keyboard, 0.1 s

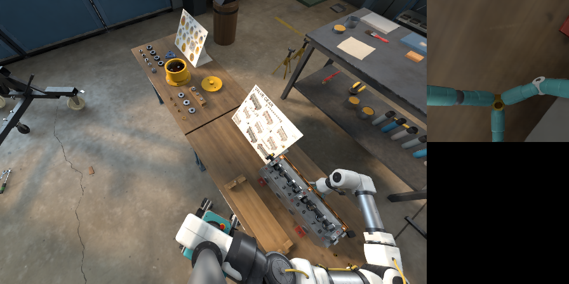R 558 1004 158, -8 100 -4, -84 -9 -53, 9, tips 0 -10 167, 10 5 167, -9 5 167. Base. Camera 1008, -1 90 44, 100 1 0

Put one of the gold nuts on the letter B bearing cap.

> r28 x9
